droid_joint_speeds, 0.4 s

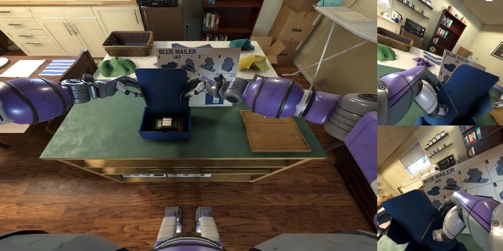R joints 78 40 -90 92 47 -10 96, 541 9 186, -2 87 -50, 100 0 -3, 38, tips 14 20 124, 21 73 125, 4 74 125, -12 73 122. L joints 83 61 -98 80 -6 26 150, 540 214 186, -1 -86 -50, -100 0 2, 38, tips 14 -20 124, 21 -73 125, 4 -73 125, -13 -74 121. Torso joints 516. Base. Head 0 57. Camera 100 0 578, 54 0 -84, 0 -100 0

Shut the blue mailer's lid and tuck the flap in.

[-0.02, -0.02, 0.02, -0.01, -0.02, -0.01, 0.00, 0.64, -0.002, 0.000, 0.000, 0.000, -0.009, 0.000, 0.000, -0.010, 0.000, 0.000, -0.014, 0.000, 0.00, -0.01, 0.00, 0.01, 0.00, -0.02, 0.00, 0.69, 0.000, -0.009, 0.002, -0.001, 0.013, 0.000, 0.000, 0.013, 0.000, 0.000, 0.012, 0.000, 0.000, 0.000, 0.000, 0.000, 0.00, 0.00]
